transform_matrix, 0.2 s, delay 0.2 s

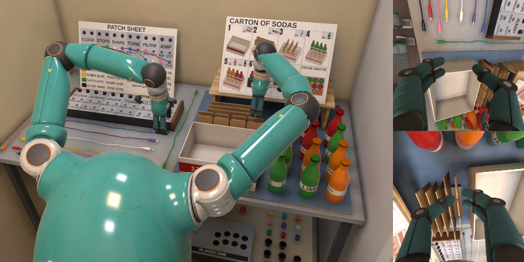R 590 -290 172, -2 3 -100, -100 2 2, 13, tips 0 -16 145, 12 14 147, -12 14 147. L 412 1 203, 29 1 -96, 96 2 29, 50, tips 0 34 146, 12 -33 147, -12 -33 147. Base. Camera -503 -353 955, 75 20 -63, 25 -97 -2
right matrix: -0.023 -1.000 -0.015 0.590 -0.999 0.022 0.028 -0.290 -0.028 0.016 -0.999 0.172; gripper: 0.013; thumb: 0.000 -0.016 0.145; index: 0.012 0.014 0.147; middle: -0.012 0.014 0.147
left matrix: -0.020 0.957 0.289 0.412 1.000 0.017 0.012 0.001 0.006 0.289 -0.957 0.203; gripper: 0.050; thumb: 0.000 0.034 0.146; index: 0.012 -0.033 0.147; middle: -0.012 -0.033 0.147
base: 0.000 0.000 0.000

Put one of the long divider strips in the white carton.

right matrix: 0.007 -1.000 -0.003 0.595 -1.000 -0.007 0.002 -0.287 -0.002 0.003 -1.000 0.173; gripper: 0.014; thumb: 0.000 -0.016 0.146; index: 0.012 0.015 0.146; middle: -0.012 0.015 0.146
left matrix: -0.020 0.957 0.289 0.412 1.000 0.017 0.011 0.001 0.006 0.289 -0.957 0.204; thumb: 0.000 0.035 0.146
